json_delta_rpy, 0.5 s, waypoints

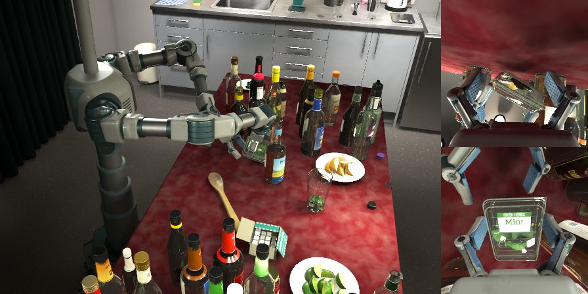R 601 -100 969, -7 42 -90, 47 81 34, 87. L 560 -87 931, 61 -37 -70, 41 90 -12, 96. Camera 215 -1507 1963, 14 81 -57, 98 -17 0

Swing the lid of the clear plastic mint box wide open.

{"right": {"position": {"x": -2.4, "y": -2.8, "z": -4.8}, "rotation": {"roll": -9.2, "pitch": 7.8, "yaw": 2.5}, "grip": 0.81}, "left": {"position": {"x": -15.2, "y": 2.8, "z": 2.0}, "rotation": {"roll": -0.4, "pitch": 0.2, "yaw": 0.5}}}
